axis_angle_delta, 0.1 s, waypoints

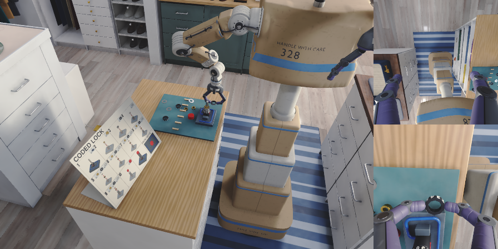R -86 -371 42, 0 0 -100, 4 100 0, 31, tips 0 -25 130, 0 22 130. L 396 82 616, 1 0 -100, 0 -100 0, 126, tips 0 75 146, 0 -74 147. Base. Camera 1119 -257 1062, -69 -16 -70, -22 98 -1

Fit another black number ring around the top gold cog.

right position: 1.8 -0.5 5.6; rotation: 0.02 -0.02 -1.00 10.8; gripper: 2.8; thumb: 0.0 0.1 0.0; index: 0.0 -0.2 0.0
left position: 0.0 0.0 0.0; rotation: 0.14 0.99 0.06 0.8
base: 0.0 0.0 0.1
